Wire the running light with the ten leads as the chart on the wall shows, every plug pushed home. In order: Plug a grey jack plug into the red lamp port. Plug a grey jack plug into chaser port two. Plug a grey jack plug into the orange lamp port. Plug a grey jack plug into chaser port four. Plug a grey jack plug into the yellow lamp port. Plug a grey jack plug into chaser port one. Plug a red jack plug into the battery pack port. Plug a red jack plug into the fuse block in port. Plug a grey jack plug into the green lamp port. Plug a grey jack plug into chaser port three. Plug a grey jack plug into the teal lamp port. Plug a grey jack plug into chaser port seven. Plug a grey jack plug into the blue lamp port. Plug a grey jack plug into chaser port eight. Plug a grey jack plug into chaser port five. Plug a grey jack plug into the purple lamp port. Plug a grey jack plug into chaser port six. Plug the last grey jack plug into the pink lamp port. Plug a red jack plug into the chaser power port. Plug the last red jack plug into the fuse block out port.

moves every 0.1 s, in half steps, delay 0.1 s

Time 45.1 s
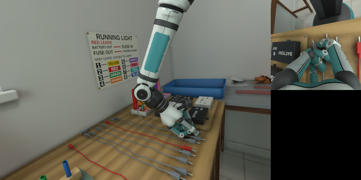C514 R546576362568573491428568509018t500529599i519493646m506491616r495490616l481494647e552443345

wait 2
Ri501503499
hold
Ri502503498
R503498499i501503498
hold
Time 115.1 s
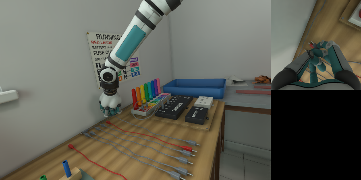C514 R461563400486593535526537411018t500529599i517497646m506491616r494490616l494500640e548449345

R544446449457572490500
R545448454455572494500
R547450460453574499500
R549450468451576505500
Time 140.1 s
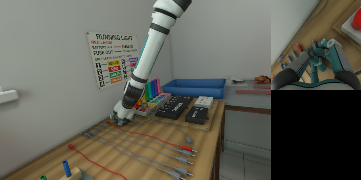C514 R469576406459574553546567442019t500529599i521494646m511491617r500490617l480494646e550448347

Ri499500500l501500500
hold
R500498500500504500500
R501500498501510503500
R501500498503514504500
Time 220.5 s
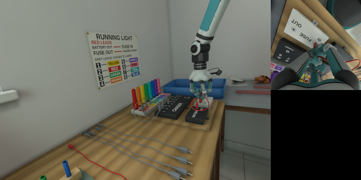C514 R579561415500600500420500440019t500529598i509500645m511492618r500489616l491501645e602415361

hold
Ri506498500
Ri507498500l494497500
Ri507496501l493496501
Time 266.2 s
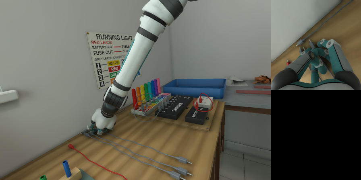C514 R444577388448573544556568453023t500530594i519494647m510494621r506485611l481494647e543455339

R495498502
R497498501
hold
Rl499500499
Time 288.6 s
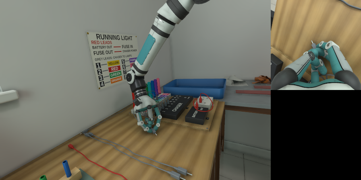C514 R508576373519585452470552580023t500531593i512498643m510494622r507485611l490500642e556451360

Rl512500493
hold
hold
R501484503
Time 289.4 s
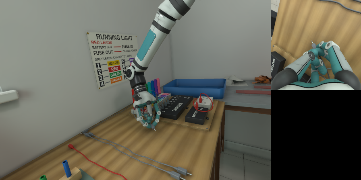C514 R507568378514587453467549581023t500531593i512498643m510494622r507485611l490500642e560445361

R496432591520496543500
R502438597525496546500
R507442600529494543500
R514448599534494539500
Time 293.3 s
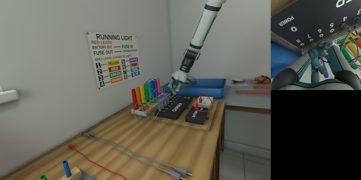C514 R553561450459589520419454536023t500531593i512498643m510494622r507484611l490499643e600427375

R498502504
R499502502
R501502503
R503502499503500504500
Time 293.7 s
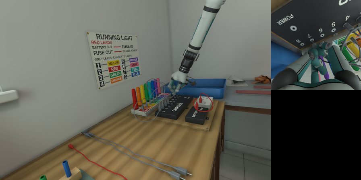C514 R553562451459589520418455536023t500530593i512498643m510494622r507485611l490499643e600429376

R507502495502500508500
R511502492504500509500
R511502492506500510500
R511502492504500509500
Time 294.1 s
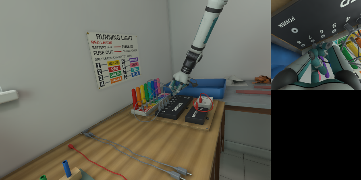C514 R554563450455586522421450535023t500531593i512499643m510494622r507485611l490499642e601429376

R510502494503500506500
R505500496503500504500
hold
hold
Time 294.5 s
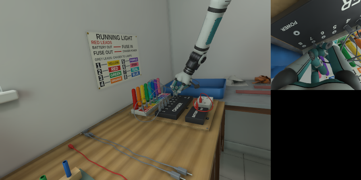C514 R555563449451584524423446534023t500530593i512499643m510494622r507485611l490500642e603428376

R501500498
hold
R501504498
R501508498
R501510498
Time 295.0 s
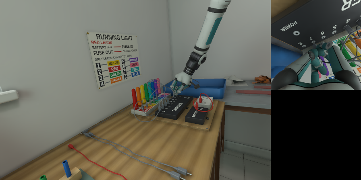C514 R555563449451584524423446534023t500531593i512500642m510494622r507485611l490500642e603429376

R502510496
R502510496
R502508496
hold
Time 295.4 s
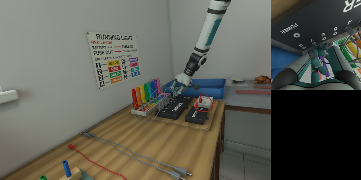C514 R555565449451584524423446534023t500530593i512501642m510494622r507485611l490502641e603429377

R501506498
hold
hold
Ri505498500l494498500
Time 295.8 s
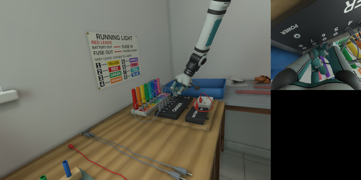C514 R555565449451584524423446534023t500531593i512501642m510494622r507485611l490502641e603430377

Ri506496500l494496500
hold
Ri506496500l494496500
Ri506496503l492495504
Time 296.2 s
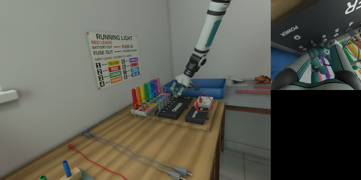C514 R555566449451584524423446534023t500530593i517498641m510494622r507485611l485499641e603430378

Ri502497503l495496504
Ri498498502l500498503
Ri497499502l501499502
Ri499499502l501499502
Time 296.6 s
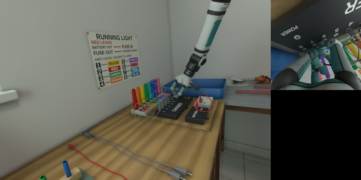C514 R555566449451584524423446534023t500531593i520494644m510494622r507485611l480495645e603430378

hold
hold
R499494497497500494500i500500501
R496490498492502486500
R496486500490504481500
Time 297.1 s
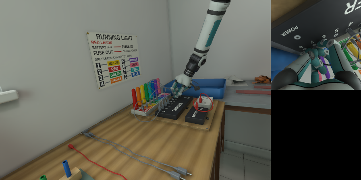C514 R555565449454586522421449535023t500530593i520494647m510494622r507485611l480494647e601429377

R496484500488504480500
R494484499487504477500
R495484502485504474500
R495484502486506472500
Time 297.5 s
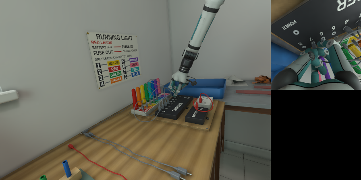C514 R554563449466593516416463540023t500531593i520494647m510494622r507485611l480494647e599428375

R497486501488506475500
R500490500492504482500
R502494501
hold
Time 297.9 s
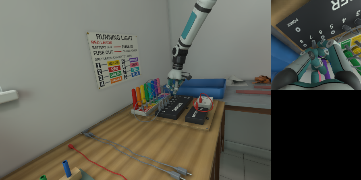C514 R554561449483598509413481546023t500531593i520494647m510494622r507484611l480494647e595430375

hold
hold
Ri493502500l507502500
hold
Ri492503499l507502499
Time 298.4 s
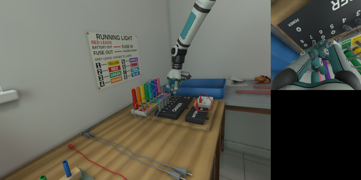C514 R554560449484598508413482546023t500531593i517494647m510494622r507485611l483494647e594430375

Ri490503496l510503497
Ri489504495l510503496
Ri490503495l510503496
Ri489503494l511504494
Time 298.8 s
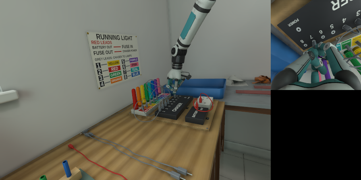C514 R554560449484598508413482546023t500531593i509497645m510494622r507484611l490497646e594430375

Rl511503494
Ri489502494
Rl510501495
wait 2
R501502498
R503504499498500499500
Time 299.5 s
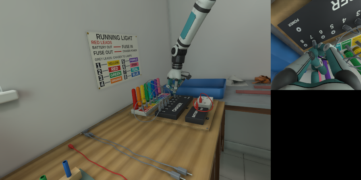C514 R554560449484598509413482546023t500531593i509498646m510494622r507484611l491498646e594430375

R503510499
R504514497
R505518496
R506522494
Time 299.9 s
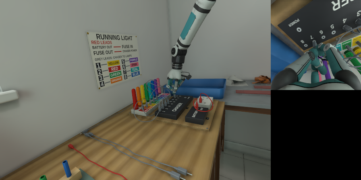C514 R554561449485598508413483546023t500530593i509500645m510494622r507485611l491500645e594431375

R506524494
R506526494
R506524494
R507524495
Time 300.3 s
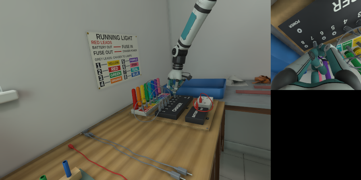C514 R555562449484598508413482546023t500531593i509502645m509494622r507485611l491502645e594431376

hold
R505516496
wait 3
R503510495
R503504495
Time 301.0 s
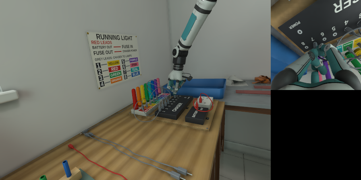C514 R555562449484598508413482546023t500530593i509502645m509494622r507485611l491502645e594431376

R505500496
R505496496
R505496496
Rl510499495
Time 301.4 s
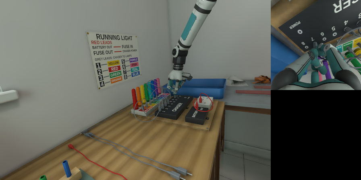C514 R555562449485598508413483546023t500531593i509501645m509494622r507484611l491501645e595431375

Ri488500494
hold
Ri506498501l493498501
hold
Ri506498501
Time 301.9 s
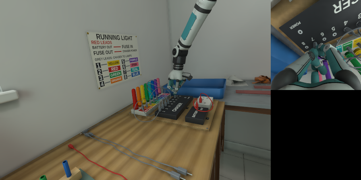C514 R555562449485599508413483546023t500531593i511500646m510494622r507485611l489500646e595430375

Ri506497500l494497500
Ri506496500l494496500
Ri505496500l495496500
R501498498l497497501
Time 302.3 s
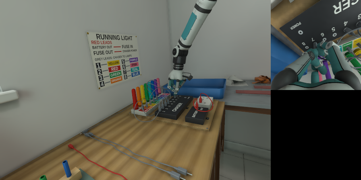C514 R556562448485599508413483546023t500531593i518496646m510494622r507484611l482497646e595430375

Ri501498501
hold
Rl501499500
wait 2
R501486498501496498500
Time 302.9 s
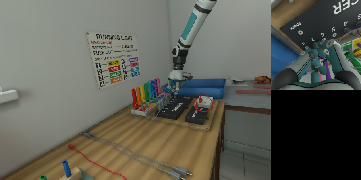C514 R556562448485599508413483546023t500531593i520494647m510494622r507485611l481494647e595430375

R498470495503490495500
R487446482506476489500
R473430470508462481500
R453432456512450474500
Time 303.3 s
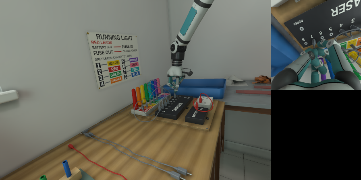C514 R554554446489599509407487534023t500531594i519494647m510494622r507484611l481494647e594427372

R438446446513444473500
R428462440514442474500
R423474437516442475500
R419484435518444476500
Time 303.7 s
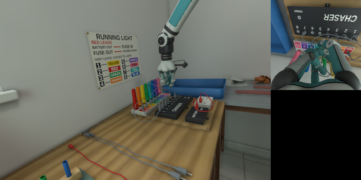C514 R540544435503598518400505492023t500531593i519494647m510494622r507485611l481494647e588420360

R418490437519444478500
R418498437518446480500
R415502438519446483500
R414508440518446485500
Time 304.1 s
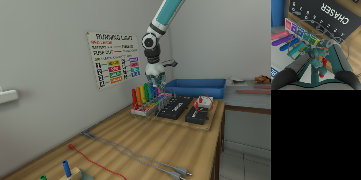C514 R522542422509594534414524455023t500531593i519494647m510494622r507484611l481494647e579419351

R414510440518444485500
R415512442519444485500
R417516443518446487500
R417518443517446489500
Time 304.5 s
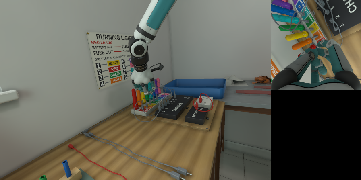C514 R503545410502587549442541429023t500530592i519494647m510494622r507485611l481494647e570422343

R416520445516444491500
R415522447516444491500
R417526448516444491500
R418526451517444493500
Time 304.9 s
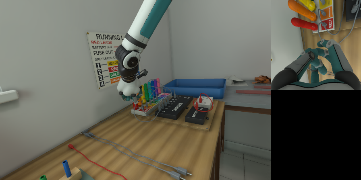C514 R482550397485580558483556419023t500531593i519494647m510494622r507484611l481494647e559428335

R418528453515444494500
R418530453515442492500
R417532455515442492500
R418536458513440493500
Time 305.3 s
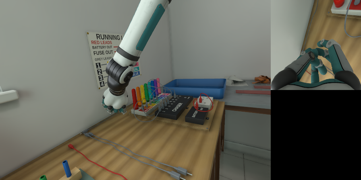C514 R465556387468575557516564425023t500530592i519494647m510494622r507485611l481494647e554433333

R420538463513440493500
R426540469513440493500
R435542474511444492500
R451538485508456493500
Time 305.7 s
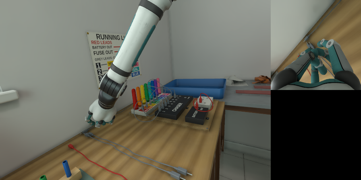C514 R446566378448573544553568449023t500531593i519494647m510494622r507484611l481494647e546446333

R467532493506468497500
R484520500503482499500
R495508502
R499500502
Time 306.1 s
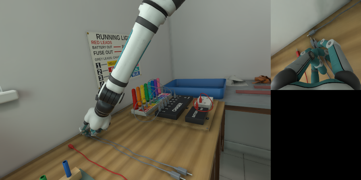C514 R440572377444573538562568460023t500530593i519494647m510494622r507485611l481494647e543451334

hold
hold
hold
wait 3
R505498503
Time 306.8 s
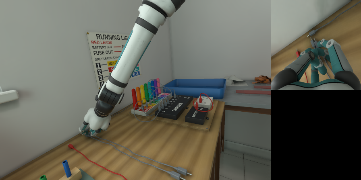C514 R440572377444573538561568460023t500531593i519494647m510494622r507484611l481494647e543451335

hold
hold
hold
R502504501
R501510503
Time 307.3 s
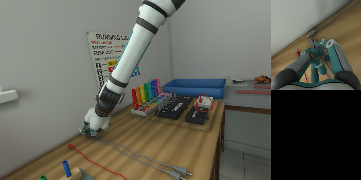C514 R440572377444573538561568460023t500530593i519494647m510494622r507485611l481494647e543451335

R500518504499500502500
R497520505
R500514504
R502506501
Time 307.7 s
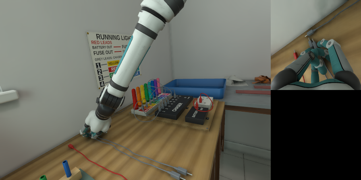C514 R440576378443573538561568459023t500531593i519494647m510494622r507484611l481494647e542454336

R502500501
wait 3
Rl499500500
R503496499i500501499
hold
hold
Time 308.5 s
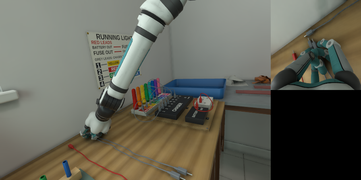C514 R439577378443573538561568459023t500531593i519494647m510494622r507484611l481494647e542455336

hold
Ri496501501l503501500
Ri490503497l511504496
Ri487504494l513504494
Ri486504492l514504492
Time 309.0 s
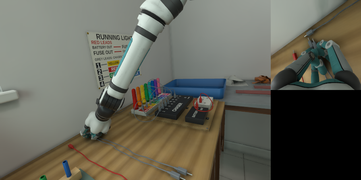C514 R439576378443573538561568459023t500531593i514497645m510494622r507485611l484495646e542455336

Ri486503492l514504492
Ri486501492
Ri486500492l514503492
hold
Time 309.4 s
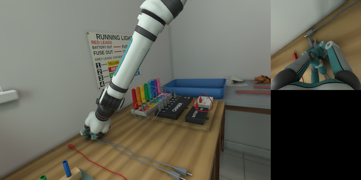C514 R439576378443573538561568459023t500531593i514498644m510494622r507484611l484496646e542455336

hold
hold
hold
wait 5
Ri487499493l514504491
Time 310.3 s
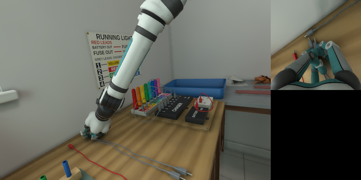C514 R439576378443573538561568459023t500531593i513498644m510494622r507484611l484496646e542455336

hold
hold
hold
hold
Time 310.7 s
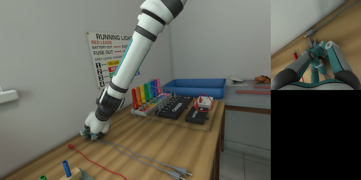C514 R439576378443573538561568459023t500531593i513498644m510494622r507485611l484496646e542455336

hold
hold
hold
Rl515504491
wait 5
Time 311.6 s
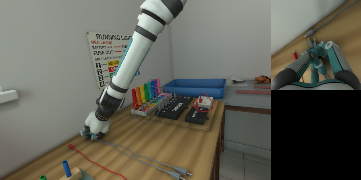C514 R439576378443573538561568459023t500530592i513498644m510494622r507485611l484496646e542455336

Ri488499493
hold
hold
hold
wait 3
